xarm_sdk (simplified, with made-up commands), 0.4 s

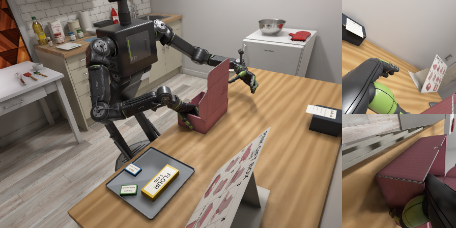R 512 -100 859, 61 -5 -79, -18 96 -20, 3, tips 17 31 124, 21 51 122, 6 48 126, -12 44 120, -27 49 109. L 621 173 993, -2 -99 -14, -100 2 -1, 96, tips 15 12 123, 21 -104 125, 4 -106 125, -13 -107 121, -28 -105 102. Base. Camera 1023 -828 1519, -56 62 -55, 78 63 -7
right.set_servo_cartesian([512.2, -99.7, 859.0, -166.1, 35.5, -161.4])
right.set_gripper_position(28)
right.move_thumb(16.9, 31.0, 123.5)
right.move_index(21.2, 50.8, 122.5)
right.move_middle(6.5, 47.5, 125.9)
right.move_ring(-12.2, 44.2, 119.7)
right.move_little(-27.2, 48.8, 109.1)
left.set_servo_cartesian([620.7, 173.2, 992.9, -177.5, -82.0, -93.4])
left.set_gripper_position(850)
left.move_thumb(14.8, 12.3, 123.0)
left.move_index(21.2, -104.2, 124.7)
left.move_middle(3.5, -106.1, 125.0)
left.move_ring(-12.6, -107.0, 121.4)
left.move_little(-28.4, -104.9, 101.9)
base.move(0.0, 0.0, 0.0)

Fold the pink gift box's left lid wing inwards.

right.set_servo_cartesian([512.7, -101.6, 844.2, -166.0, 35.4, -161.4])
right.set_gripper_position(0)
right.move_thumb(19.0, 62.5, 109.8)
right.move_index(20.3, 42.1, 118.5)
right.move_middle(4.9, 36.9, 120.2)
right.move_ring(-11.8, 43.7, 119.9)
right.move_little(-27.1, 49.2, 109.1)
left.set_servo_cartesian([588.5, 129.1, 992.9, -177.1, -82.1, -106.6])
left.move_thumb(15.0, 12.7, 123.5)
left.move_index(21.3, -106.1, 123.7)
left.move_middle(3.8, -105.4, 125.4)
left.move_ring(-12.8, -107.1, 121.9)
left.move_little(-28.5, -105.0, 102.1)
